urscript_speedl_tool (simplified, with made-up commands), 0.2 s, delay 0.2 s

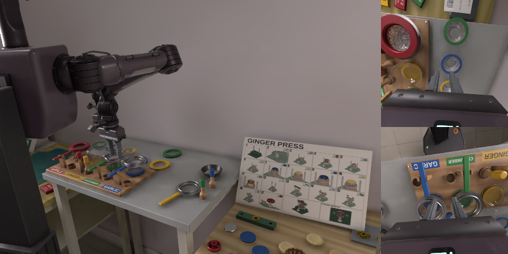R -354 517 1178, 0 100 1, -82 0 57, 37. L -461 523 1447, 1 100 0, 53 0 85, 24. Base. Camera 636, -2 33 94, 100 7 0

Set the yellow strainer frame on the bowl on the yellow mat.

right: speedl(in_tool([-0.016, -0.224, 0.011, 0.03, 0.00, 0.12]), a=5)
right: rq_move(169)
left: speedl(in_tool([0.000, 0.000, 0.000, 0.00, 0.00, 0.00]), a=5)
left: rq_move(199)
set_base([0.000, 0.000, 0.00])
